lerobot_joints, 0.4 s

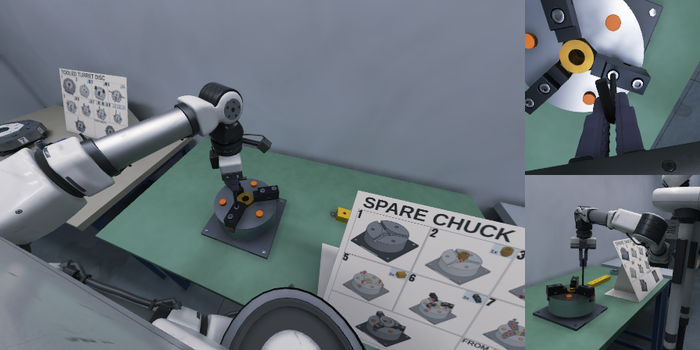R joints -105 111 71 123 62 94 -145, 530 220 256, 0 0 -100, -84 -54 0, 8. Torso joints 668. Base. Camera 247 29 614, 67 25 -70, 35 -94 0
{"j1.pos": -104.8, "j2.pos": 111.1, "j3.pos": 70.6, "j4.pos": 122.9, "j5.pos": 61.8, "j6.pos": 93.8, "j7.pos": -145.0, "grip.pos": 7, "t1.pos": 668.5, "forward.pos": 0.0, "left.pos": 0.0, "turn_left.pos": 0.0}

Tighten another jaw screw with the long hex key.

{"j1.pos": -103.0, "j2.pos": 104.9, "j3.pos": 67.6, "j4.pos": 123.5, "j5.pos": 65.0, "j6.pos": 99.5, "j7.pos": -113.6, "grip.pos": 0, "t1.pos": 668.5, "forward.pos": 0.0, "left.pos": 0.0, "turn_left.pos": 0.0}
